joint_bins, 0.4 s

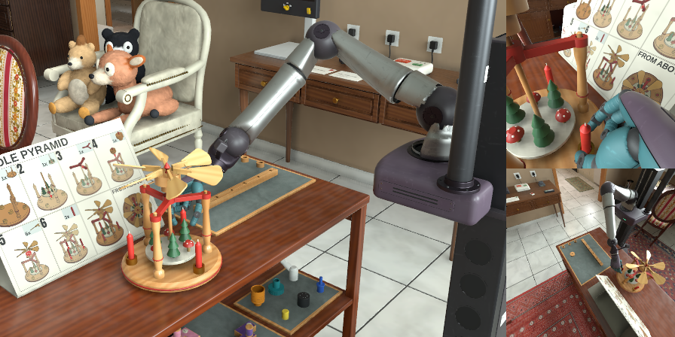R joints -3 68 44 87 51 6 -66, 507 444 67, -36 47 -81, 77 64 3, 16, tips 15 25 124, 15 69 125, 7 43 73, -10 40 65, -22 41 57. Torso joints 674. Base. Camera -473 1353 790, 59 -70 -40, -76 -64 1

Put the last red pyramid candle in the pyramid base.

132 100 104 131 137 161 136 81 128 119 128 128 136 128 128 128 129 128 128 128 129 128 129 128 128 128 128
